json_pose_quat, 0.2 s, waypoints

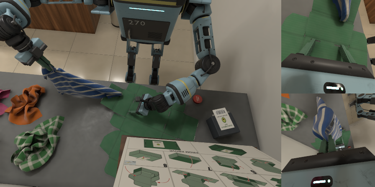R 473 -405 286, 10 37 -93, -96 28 1, 4. L 507 -23 18, -17 -66 -73, -97 25 0, 80. Base. Camera 858 29 896, -44 -2 -90, -10 99 3
{"right": {"position": [0.473, -0.405, 0.286], "rotation": [0.152, -0.587, 0.786, 0.119], "gripper": 0.004}, "left": {"position": [0.507, -0.023, 0.018], "rotation": [0.289, 0.571, -0.735, 0.225], "gripper": 0.080}, "base": [0.000, 0.000, 0.000]}

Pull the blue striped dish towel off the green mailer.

{"right": {"position": [0.460, -0.368, 0.317], "rotation": [0.158, -0.586, 0.785, 0.126], "gripper": 0.000}, "left": {"position": [0.506, -0.021, 0.006], "rotation": [0.285, 0.571, -0.739, 0.216]}}
